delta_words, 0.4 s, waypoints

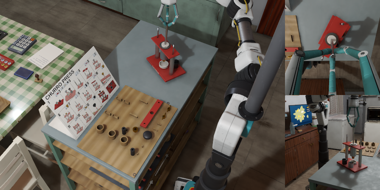R 132 1116 1379, 0 100 0, 87 0 50, 6, tips 0 -8 199, 8 5 199, -9 5 199. Base. Camera 1461, 0 78 62, 100 0 0

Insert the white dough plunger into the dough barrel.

R left 1 down 59 open 1t500513495i480489491m519490492 B500500500
